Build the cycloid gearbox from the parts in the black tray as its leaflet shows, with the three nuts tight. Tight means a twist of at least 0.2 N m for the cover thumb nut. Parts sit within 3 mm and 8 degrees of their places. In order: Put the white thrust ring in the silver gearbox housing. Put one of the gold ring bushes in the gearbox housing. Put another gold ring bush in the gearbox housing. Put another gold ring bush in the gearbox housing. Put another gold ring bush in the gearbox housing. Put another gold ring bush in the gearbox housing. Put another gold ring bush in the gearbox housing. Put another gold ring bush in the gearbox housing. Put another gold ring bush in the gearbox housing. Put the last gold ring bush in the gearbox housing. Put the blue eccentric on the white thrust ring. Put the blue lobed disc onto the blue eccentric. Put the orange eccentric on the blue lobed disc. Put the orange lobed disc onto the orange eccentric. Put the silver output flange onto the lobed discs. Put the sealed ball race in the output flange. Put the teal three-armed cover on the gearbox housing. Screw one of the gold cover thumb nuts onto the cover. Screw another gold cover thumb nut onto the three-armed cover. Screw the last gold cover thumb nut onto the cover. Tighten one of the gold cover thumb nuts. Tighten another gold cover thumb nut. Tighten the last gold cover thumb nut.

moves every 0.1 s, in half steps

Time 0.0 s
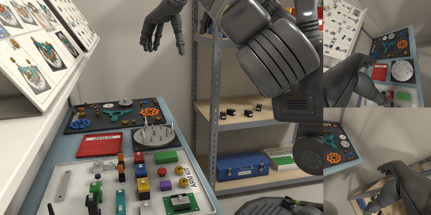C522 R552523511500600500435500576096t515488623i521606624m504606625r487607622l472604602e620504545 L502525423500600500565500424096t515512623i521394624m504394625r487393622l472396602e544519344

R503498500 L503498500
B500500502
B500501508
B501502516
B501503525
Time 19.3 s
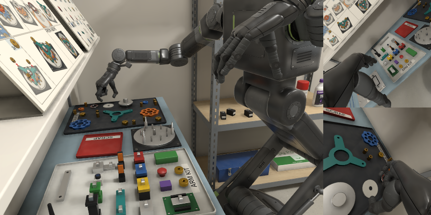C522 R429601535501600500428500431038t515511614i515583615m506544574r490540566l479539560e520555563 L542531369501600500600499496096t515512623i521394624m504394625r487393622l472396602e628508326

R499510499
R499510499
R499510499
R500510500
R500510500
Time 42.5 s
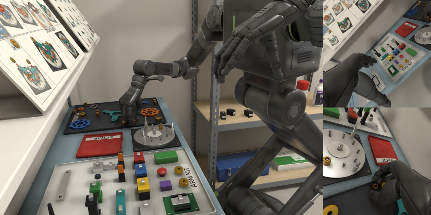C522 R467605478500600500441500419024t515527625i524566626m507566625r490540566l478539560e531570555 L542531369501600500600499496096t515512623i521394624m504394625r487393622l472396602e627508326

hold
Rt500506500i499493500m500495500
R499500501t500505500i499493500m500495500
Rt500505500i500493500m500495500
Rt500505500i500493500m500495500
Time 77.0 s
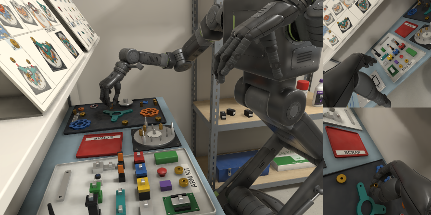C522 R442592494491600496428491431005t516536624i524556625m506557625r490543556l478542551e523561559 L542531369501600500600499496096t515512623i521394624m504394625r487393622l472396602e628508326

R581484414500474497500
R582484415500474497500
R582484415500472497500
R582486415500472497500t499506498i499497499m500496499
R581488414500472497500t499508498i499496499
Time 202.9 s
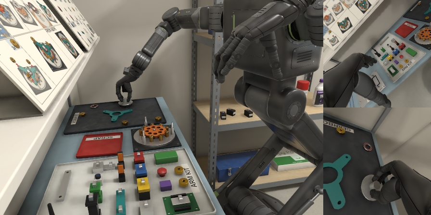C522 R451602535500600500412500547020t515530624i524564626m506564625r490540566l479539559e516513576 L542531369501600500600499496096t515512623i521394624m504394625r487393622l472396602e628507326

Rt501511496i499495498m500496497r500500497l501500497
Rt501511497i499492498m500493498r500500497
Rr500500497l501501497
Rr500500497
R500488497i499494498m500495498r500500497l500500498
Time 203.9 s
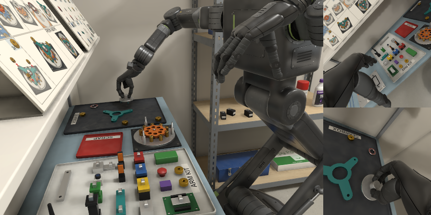C522 R453595529500600500408500540017t515531624i524563625m506563625r490541557l479541552e517512577 L542531369501600500600499496096t515512623i521394624m504394625r487393622l472396602e628507326

R542478405500462500500t500511497r500501499l500501499
R542478402500462500500
R542478405500462500500
R541478406500462500500r500502499
R542478405499460499500e460494467
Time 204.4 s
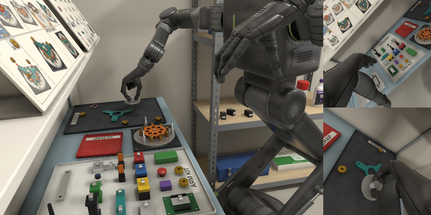C522 R465589503499600500400499504017t515531624i524563625m506563625r490542556l478542551e511512573 L542531369501600500600499496096t515512623i521394624m504394625r487393622l472396602e628507326

R542478405499460499500
R542480405500462500500
R542482405500462500500
R542484405499462499500e447492443
R542488405499462499500
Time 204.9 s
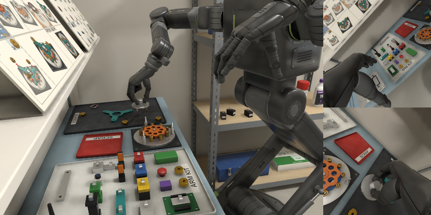C522 R476584478500600500404500471017t515531624i524563625m506563625r490543556l478542551e498511561 L542531369501600500600499496096t515512623i521394624m504394625r487393622l472396602e628507326

R541492406500462500500
R540498410500460500500
R537510416500464500500e457506433
R534526422499468499500e461512426
R530538437499476499500
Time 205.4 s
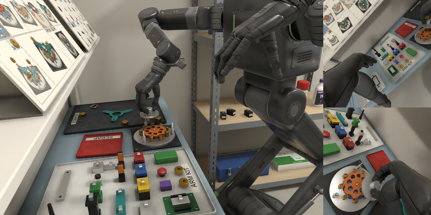C522 R486586456500600500419500442017t515531624i524563625m506563625r490543556l478542551e486512543 L542531369501600500600499496096t515512623i521394624m504394625r487393622l472396602e628507326

R519544460499486499500
R508534483500494500500
R501518496
hold
hold
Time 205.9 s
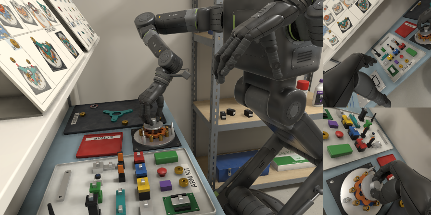C522 R488593450500600501423500437017t515531624i524563625m506563625r490543556l478542551e484516536 L542531369501600500600499496096t515512623i521394624m504394625r487393622l472396602e628507326

hold
hold
R500498503
hold
R500498503
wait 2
R500498503496500501500
R503500503493500502500
R503502503492500500500
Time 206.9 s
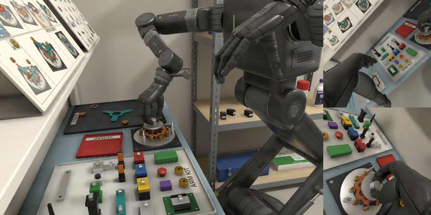C522 R488593451499600498423498437017t515531624i524563625m506563625r490543556l478542551e484517538 L542531369501600500600499496096t515512623i521394624m504394625r487393622l472396602e628507326

R501506501494500500500
R499510501
R499510501
R499510501
R499498501
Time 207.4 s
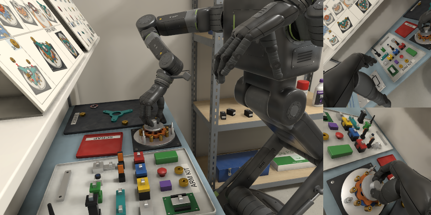C522 R489595451499600496423497437016t515531624i524563625m506563624r490543556l478542551e485519539 L542531369501600500600499496096t515512623i521394624m504394625r487393622l472396602e628507326

R500498503
hold
hold
hold
hold
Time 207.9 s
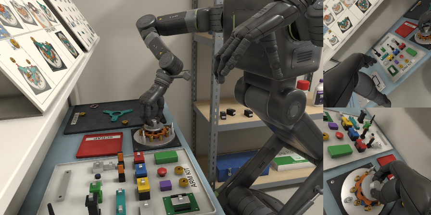C522 R489595451499600496423497437017t515531624i524563625m506563624r490543556l478542551e485519539 L542531369501600500600499496096t515512623i521394624m504394625r487393622l472396602e628507326

R500498500500496500500
R499500501500484500500
R499502501500470500500
R499500501500462500500
R499500501499462501500
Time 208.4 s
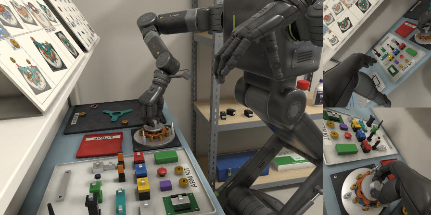C522 R489595451500600496435497424017t515531624i524563625m506563624r490543556l478542551e486517542 L542531369501600500600499496096t515512623i521394624m504394625r487393622l472396602e628507326

R499498501499462501500t502512496
R499500501500462500500
R499502501499462499500
R499502501499462499500
R499502501500462500500t500508498i499495499m500495498
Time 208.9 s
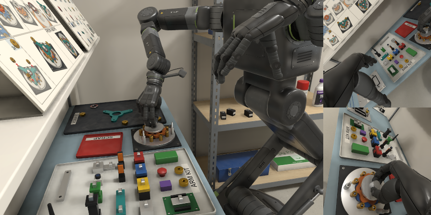C522 R488596451501600496460497408011t516535622i523561624m506562624r490543556l478542551e487510544 L542531369501600500600499496096t515512623i521394624m504394625r487393622l472396602e628507326

R500502500500462500500t500508498
R500502500500462500500
R499502501500462500500t499509497
R497502503500462500500t499510497
R493502502501468501500m500494498
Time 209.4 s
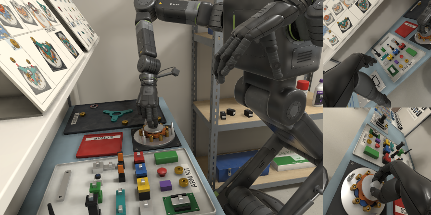C522 R488596451502600496497496400012t518535623i523561625m506563624r490543556l478542551e483496533 L542531369501600500600499496096t515512623i521394624m504394625r487393622l472396602e628507326

R499500501501492499500t498510497
R501502504500516497500
R502502507500530497500
R500502508501534499500
R500502506501534501500
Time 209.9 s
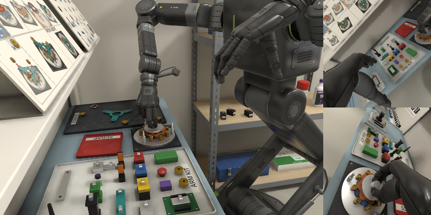C522 R488596451502600496486497401012t515535623i523561625m506563625r490543556l478542551e486505541 L542531369501600500600499496096t515512623i521394624m504394625r487393622l472396602e628507326

R500502503500534500500
R499500501500534500500
R500498500500534500500
R500500500499534501500i499494499m500493498
R500502500499526501500
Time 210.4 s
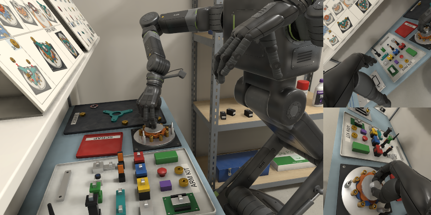C522 R488597451501600496458497409011t514536623i523560625m506563625r490543556l478542551e489518547 L542531369501600500600499496096t515512623i521394624m504394625r487393622l472396602e628507326

R499502501500500500500
R499502501500480500500t502510497m500492497
R499502501500480500500
hold
hold
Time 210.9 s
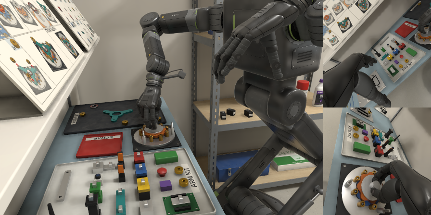C522 R488597451501600496463496407013t516534624i524561626m506563625r490543556l478542551e489517547 L542531369501600500600499496096t515512623i521394624m504394625r487393622l472396602e628507326

R499502501
hold
Rt501513496i499492497m500493497
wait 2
R499500501t501510497i498494498m500495498
Rt500503500i499498500m500498500
R500498500t500499500i500501500m500501500
R500494500t500499500i500501500m500501500
R500484500t500499500i500501500m500502500
R499474501t500498500i500502500m500502500
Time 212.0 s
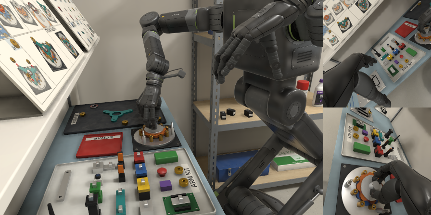C522 R488596451501600496463497407020t516530624i525564626m505565626r490543556l478542551e489516547 L542531369501600500600499496096t515512623i521394624m504394625r487393622l472396602e628507326

R499470501t500494500i500507500m500506500r500499502l500499501
R501474501t500494500m500505500r500498504l501498503
R500484500i499503500r500497505l500498505
Rr500499506
Rm501500500
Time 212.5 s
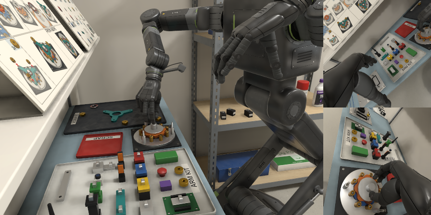C522 R488591452501600496463496407032t515524624i524570626m505571626r490540561l478539556e489513548 L542531369501600500600499496096t515512623i521394624m504394625r487393622l472396602e628507326

Rr500501503l500500502
Ri500500499r500500502
Rr500500502l501500502e501506501
Re507524510
Rr500499501l500500502e513540515
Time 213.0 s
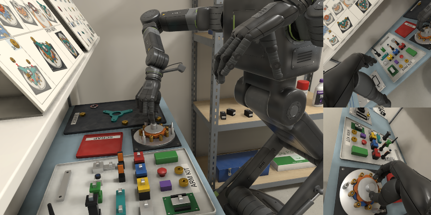C522 R488591451501600496463497407032t515524624i524570625m506571626r490541565l479539558e490515549 L542531369501600500600499496096t515512623i521394624m504394625r487393622l472396602e628508326

Rl500500501e517546517
Re519546515
Re517544511
R500500500e517544511
Re519544510
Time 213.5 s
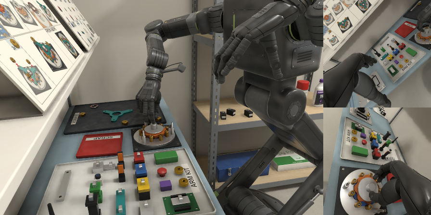C522 R488591451501600496463497407032t515524624i524570625m506571626r490540566l479539559e494526553 L542531369501600500600499496096t515512623i521394624m504394625r487393622l472396602e628507326

Re519544510
Re516536507
hold
hold
hold
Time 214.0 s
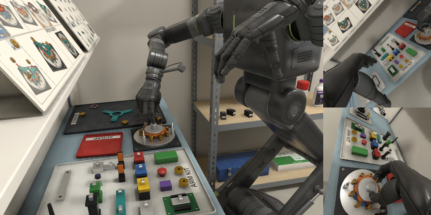C522 R488591451501600496463497407032t515524624i524570625m506571626r490540566l479539559e497533554 L542531369501600500600499496096t515512623i521394624m504394625r487393622l472396602e628507326

R483492517500504500500t500496500i500503500m500503499
R465486536500510500500t500491500i500509500m500508499
R447486557501522499500
R436494569501530499500
R429500576501534499500
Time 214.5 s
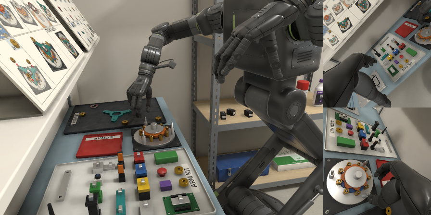C522 R477589463501600497449498414048t515515624i524579625m507579625r490540566l479539559e501528561 L542531369501600500600499496096t515512623i521394624m504394625r487393622l472396602e628507326

R425502580501534499500
R422506583501534499500
R422510583503534500500
R422512580501534501500
R422514580501534501500
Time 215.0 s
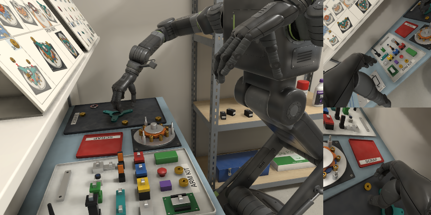C522 R460591482501600497428499431049t515515624i524579625m507579625r490540566l479539559e509524569 L542531369501600500600499496096t515512623i521394624m504394625r487393622l472396602e628507326

R423516582503534500500
R425514580503532500500
R423514582501534501500
R422514580501534501500e497492500
R422514580503534500500e493496496
